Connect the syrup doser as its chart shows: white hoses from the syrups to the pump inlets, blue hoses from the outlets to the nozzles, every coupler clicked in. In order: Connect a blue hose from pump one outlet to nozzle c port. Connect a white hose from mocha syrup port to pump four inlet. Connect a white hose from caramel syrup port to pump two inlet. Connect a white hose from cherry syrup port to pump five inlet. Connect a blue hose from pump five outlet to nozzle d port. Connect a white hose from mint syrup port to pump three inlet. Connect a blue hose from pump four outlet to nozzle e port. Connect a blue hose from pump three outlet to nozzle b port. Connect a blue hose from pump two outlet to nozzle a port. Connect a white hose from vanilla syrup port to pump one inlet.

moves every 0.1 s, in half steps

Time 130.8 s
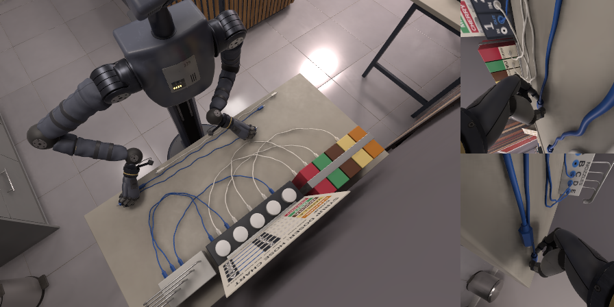C568 R380771299430558459554504416008t516531624i515564626m506544574r490540566l479539559e334694343 L527770385567559546446496584009t516470624i515435626m506457574r490460566l478460559e502741461

Rt500505500i501494500 Lt499497501i501507500
Rt500502499i501496499 Lt500496500
Rt500508498i501490497m500500498r500500498l500500499 Lt500498499i501506498
Rt501514495i503483494m500500497r500500497l500500497 Lt500492498i502512497m500500499r500499499l501500499
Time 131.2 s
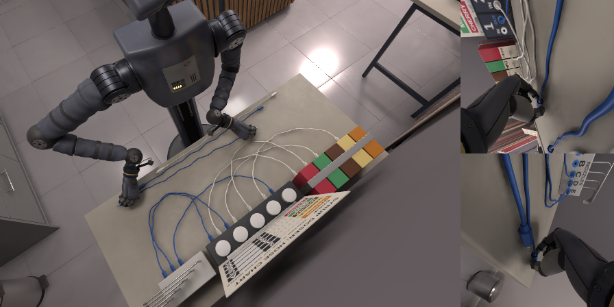C568 R380771299430559459554504416004t515534624i515562625m506544573r490540565l479539559e334694343 L527770385567559546446496584005t515467624i515437626m506457574r490460566l478460559e502741461

Rt501517494i503481493m500500497r500500497 L500504502t500499500i501507499m500500501r500499500l501501500
R499496504m500500497r500500497l501501497 L498498502t501494498i502511497m500500499r500500499
R499488504m500500497r500500497 L499490504t501487496i503517494m500500497r500500497l500500498
R500476500t501514495i503485495m500500497r500500497l501501498 L500478502l501500497
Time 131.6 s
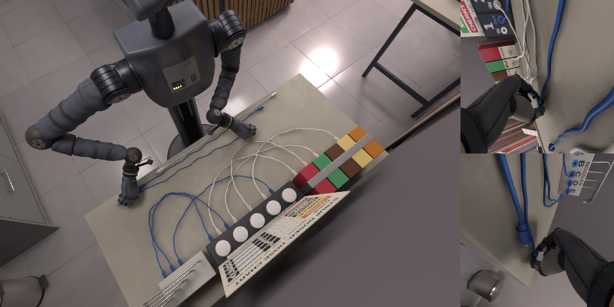C568 R380769300430559459554505416002t516535624i516560625m506544569r490540561l479540555e334693343 L527769386566559546446494584003t516467624i516442626m506456572r490460563l479461558e502741461

R500470500t500508497i501491497m500500497r500500497l500500498 L502472500t500490497i501509497m500500497r500500497
R500466500t500507498i501493498m500500497l500500498 L500466500t500493498i501505499m500500497r500500497l500500498
R500464500m500500497r500501497l500500498 L500464500m500500497l500500498
R500476500m500500497l500501498 L500476500m500500497r499499498l500499498
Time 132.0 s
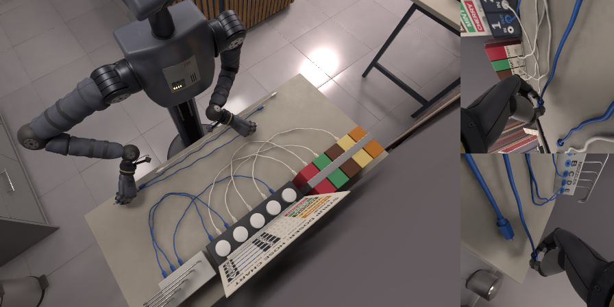C568 R380762300430559459554505416004t516534624i516561625m506544566r490541558l479541552e333687340 L527762386566559546446494584004t516467624i516440626m506456568r491460560l479461555e502741461

Rm500500497 Lt500494498m500500497
Rm500501498r500501499 Li500506498m500500499l500499499
Lt500495499
Li500505499m500500501l500500501
